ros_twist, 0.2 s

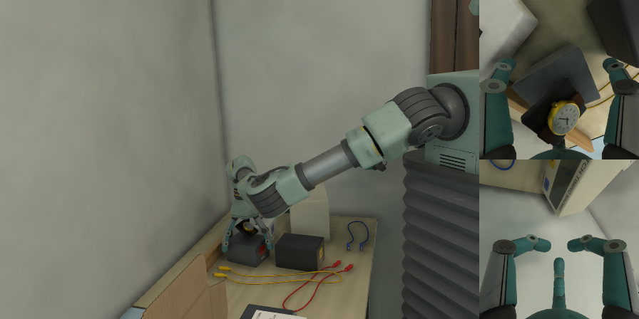R 527 41 253, 77 28 -57, 34 58 74, 29, tips 0 -22 133, 20 11 133, -19 11 133. L 492 466 62, 0 0 -100, -79 -61 0, 142, tips 0 81 147, 70 -40 147, -69 -40 147. Base. Camera -652 858 625, 92 -31 -24, -34 -94 -8

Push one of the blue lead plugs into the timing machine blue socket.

right_twist: {linear: {x: 0.000, y: 0.000, z: 0.000}, angular: {x: 0.00, y: 0.00, z: 0.00}}
right_gripper: {position: 0.029}
right_thumb: {thumb_x: 0.000, thumb_y: 0.000, thumb_z: 0.000}
right_index: {index_x: 0.000, index_y: 0.000, index_z: 0.000}
right_middle: {middle_x: 0.000, middle_y: 0.000, middle_z: 0.000}
left_twist: {linear: {x: 0.003, y: 0.000, z: -0.003}, angular: {x: 0.00, y: 0.00, z: 0.00}}
left_gripper: {position: 0.135}
left_thumb: {thumb_x: 0.000, thumb_y: -0.030, thumb_z: 0.000}
left_index: {index_x: -0.020, index_y: 0.008, index_z: 0.002}
left_middle: {middle_x: 0.026, middle_y: 0.016, middle_z: 0.001}
cmd_vel: {linear: {x: 0.000, y: 0.000}, angular: {z: 0.00}}
